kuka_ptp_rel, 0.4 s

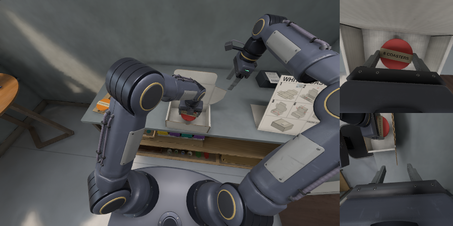R joints -2 26 8 67 -15 87 -76, 526 -213 250, 2 15 -99, 100 -7 1, 60. L joints -49 48 -20 92 -11 44 39, 468 -51 50, 18 -1 -98, -4 -100 0, 89. Torso joints 412. Base. Head 7 54. Camera 46 7 636, 58 7 -81, 12 -99 0

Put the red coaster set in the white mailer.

L: PTP_REL {A1 0.94, A2 3.19, A3 0.12, A4 0.56, A5 0.06, A6 -3.59, A7 0.33}
L: GRIP(102.2)
